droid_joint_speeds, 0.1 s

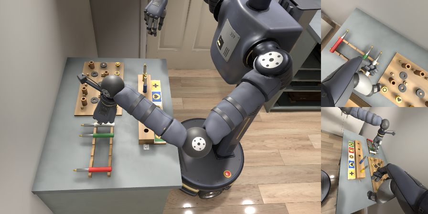R joints 72 83 -52 144 95 -68 16, 348 -207 226, 0 0 -100, 69 73 0, 35, tips 15 22 124, 24 72 125, 6 72 125, -10 40 67, -21 39 60. L joints 58 26 -51 84 58 -92 104, 606 88 82, -14 -68 -72, -51 -58 64, 30, tips 15 -24 124, 24 -70 126, 7 -70 125, -10 -40 66, -22 -39 59. Torso joints 678. Base. Camera 571 695 829, -19 -61 -77, -98 21 8

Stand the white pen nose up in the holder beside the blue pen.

[0.00, 0.00, 0.00, 0.00, 0.00, 0.00, 0.00, 0.63, 0.000, 0.000, 0.000, 0.000, 0.000, 0.000, 0.000, 0.000, 0.000, 0.000, 0.000, 0.000, 0.000, 0.000, 0.000, 0.53, -0.57, -0.45, -0.97, -0.56, -0.59, 0.44, 0.69, 0.000, 0.000, 0.000, 0.000, 0.000, 0.000, 0.000, 0.000, 0.000, 0.000, 0.000, 0.000, 0.000, 0.000, 0.000, 0.000, 0.000, 0.000, 0.00]
